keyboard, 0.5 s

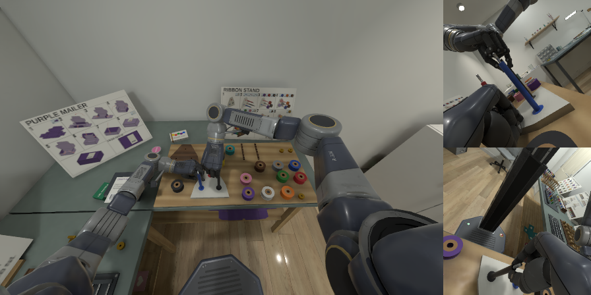R -15 504 326, 1 100 1, -19 1 -98, 0, tips 15 36 124, 16 57 126, 7 44 69, -10 40 62, -21 40 56. L -93 615 365, 65 76 -7, -75 65 9, 0, tips 21 -44 80, 17 -51 125, 6 -44 75, -10 -40 66, -23 -38 59. Base. Camera 642, 0 73 68, 100 0 0

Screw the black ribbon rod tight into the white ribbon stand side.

R> e59 thumb 1 1 -1 middle 0 0 -4 ring 0 1 -4 little -1 1 -3
